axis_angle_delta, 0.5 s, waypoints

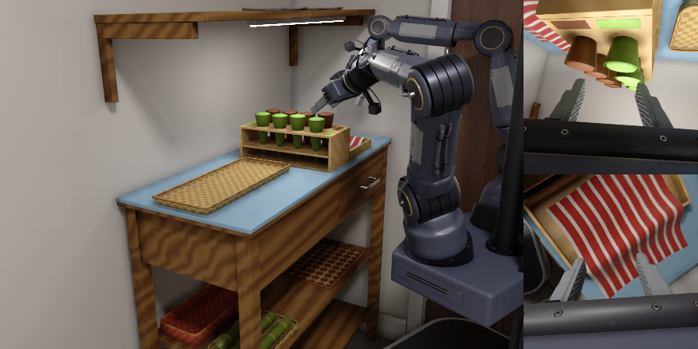R 513 -9 157, 25 26 -93, 97 -10 23, 60. L 399 213 173, 82 -2 -57, -5 99 -10, 60. Base. Camera -595 1133 412, 78 -55 -30, -59 -81 -2

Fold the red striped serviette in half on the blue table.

right position: 9.5 -3.9 -8.2; rotation: -0.71 0.06 0.70 30.7; gripper: 6.0
left position: 8.3 -6.4 0.4; rotation: -0.41 0.26 0.87 40.1
base: 0.0 0.0 0.0
